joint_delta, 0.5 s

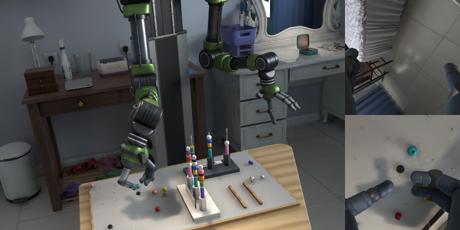R joints 31 5 93 -31 -74 -126, 449 -501 43, 0 1 -100, -13 99 1, 23, tips 0 -21 130, 12 19 131, -12 19 131. L joints 0 -18 119 -2 -100 -3, 438 224 68, 66 0 -76, -75 6 -65, 126, tips 0 75 145, 12 -74 147, -12 -74 147. Torso joints 641. Base. Camera 1346 -957 670, -77 52 -37, 59 81 -9

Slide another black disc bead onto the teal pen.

R501499488495513510500t500500500i500500500m500499499 B500500500
